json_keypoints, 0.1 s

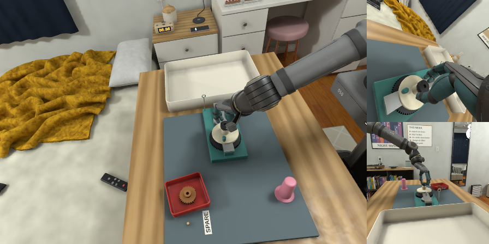R 582 50 108, 0 0 -100, 49 -87 0, 36, tips 13 15 105, 20 64 105, 5 64 105. Base. Camera 669 484 634, 6 -66 -75, -99 7 -14
{"arm": {"points": [582.3, 50.3, 228.4, 568.4, 74.9, 108.4, 595.7, 25.8, 108.3], "thumb": [12.8, 14.8, 104.6], "index": [19.7, 63.6, 105.4], "middle": [4.9, 63.8, 105.4]}, "base": [0.0, 0.0, 0.000]}

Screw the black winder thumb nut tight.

{"arm": {"points": [581.7, 51.1, 227.5, 555.8, 64.7, 107.6, 606.4, 37.8, 107.3], "thumb": [12.9, 13.9, 104.5], "index": [19.6, 63.2, 105.4], "middle": [4.9, 64.6, 105.4]}}
